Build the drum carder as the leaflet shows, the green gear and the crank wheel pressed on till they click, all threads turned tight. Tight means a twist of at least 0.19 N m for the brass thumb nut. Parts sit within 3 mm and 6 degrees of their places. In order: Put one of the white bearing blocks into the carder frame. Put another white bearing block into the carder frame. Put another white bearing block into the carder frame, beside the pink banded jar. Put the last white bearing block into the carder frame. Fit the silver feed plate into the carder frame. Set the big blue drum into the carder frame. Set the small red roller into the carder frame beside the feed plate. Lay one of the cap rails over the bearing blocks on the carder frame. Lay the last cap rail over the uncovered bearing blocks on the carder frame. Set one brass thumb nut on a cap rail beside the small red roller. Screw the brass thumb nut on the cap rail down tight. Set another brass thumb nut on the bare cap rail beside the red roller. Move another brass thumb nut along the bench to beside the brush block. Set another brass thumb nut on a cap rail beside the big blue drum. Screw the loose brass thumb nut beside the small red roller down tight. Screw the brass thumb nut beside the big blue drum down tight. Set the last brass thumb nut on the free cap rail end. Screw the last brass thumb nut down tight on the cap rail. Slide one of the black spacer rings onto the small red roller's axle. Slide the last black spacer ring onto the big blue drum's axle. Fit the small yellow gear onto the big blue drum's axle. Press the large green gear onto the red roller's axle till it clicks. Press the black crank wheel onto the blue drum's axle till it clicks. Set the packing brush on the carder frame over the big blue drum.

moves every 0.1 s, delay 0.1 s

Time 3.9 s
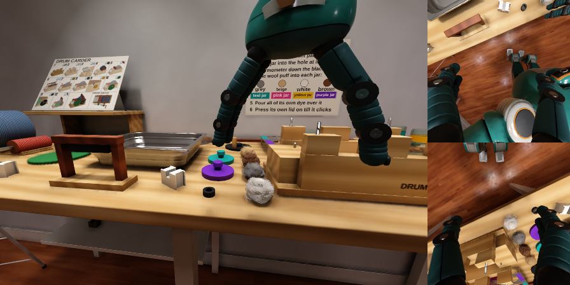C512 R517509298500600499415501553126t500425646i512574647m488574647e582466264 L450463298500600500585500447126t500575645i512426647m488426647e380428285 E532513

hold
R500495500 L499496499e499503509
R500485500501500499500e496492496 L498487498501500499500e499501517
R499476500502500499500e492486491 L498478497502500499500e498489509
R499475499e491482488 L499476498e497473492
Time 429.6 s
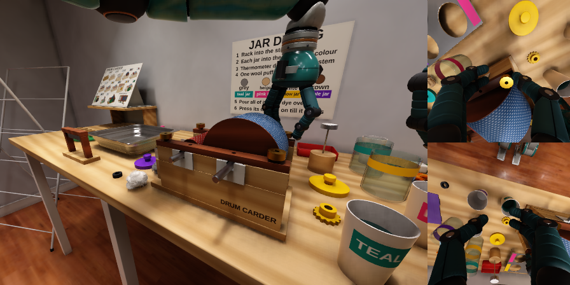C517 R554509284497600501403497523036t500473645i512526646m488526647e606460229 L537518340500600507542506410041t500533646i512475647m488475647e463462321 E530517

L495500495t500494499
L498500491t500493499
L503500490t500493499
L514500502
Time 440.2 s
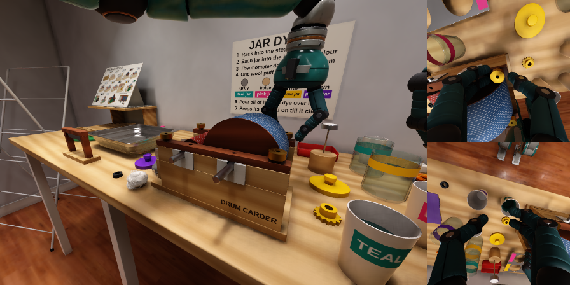C517 R554509284497600501403497523036t500473645i512526646m488526647e606460229 L537519336498600506567506426027t500523645i512478647m488479646e464462321 E530517

Lt500495500
Lt500495500i500505500m500505500
Lt500496500i500505500m500505500
Lt500496500i500505500m500505500
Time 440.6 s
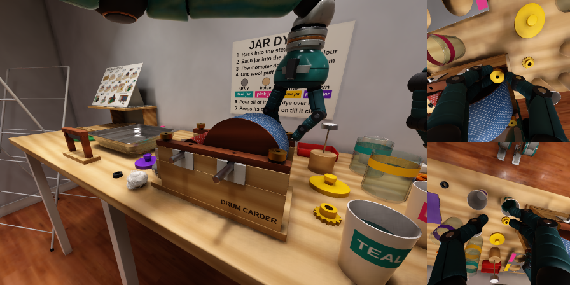C517 R554509284497600501403497523036t500473645i512526646m488526647e606460229 L537519336498600506567506426018t500518645i512483647m488483647e464462321 E530517

Lt500499500i500501500m500501500
Lt500485494i500511496m500511496
Lt500472485i500521490m500522490
Lt500464476i500529484m500529484
L500499500500502500500t500466478i500527486
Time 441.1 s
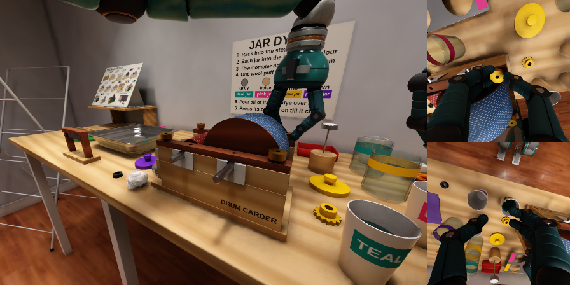C517 R554509284497600501403497523036t500473645i512526646m488526647e606460229 L537519335498600506567506426012t500515644i512486646m488485646e464462321 E530517

L499499500500515500500t500466478i500528486m500530485
L499499500500529500500
L499499500500535500500
L499498500500533500500
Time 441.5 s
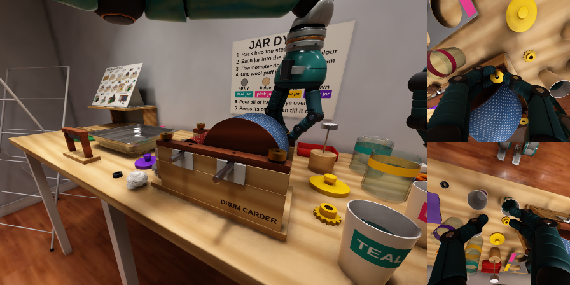C517 R554509284497600501403497523036t500473645i512526646m488526647e606460229 L537519335500600506537506407012t500514644i512486646m488485646e463463322 E530517

L499499501500521499500
hold
L500499501500501500500
hold
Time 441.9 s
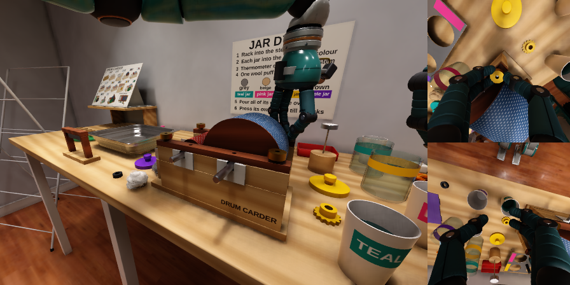C517 R554509284497600501403497523036t500473645i512526646m488526647e606460229 L537519335501600506518506402012t500514644i512486646m488485646e462463322 E530517

Lt500473485i500521490m500523489
Lt500490496i500508497m500508497
Lt500501500i500499500m500499500
Lt500502500i500498500m500498500
L500499500500497500500t500502500i500497500m500497500
L500499500500484500500t500503500i500496500m500496500
L500500500500472500500t500505500i500493500m500494500
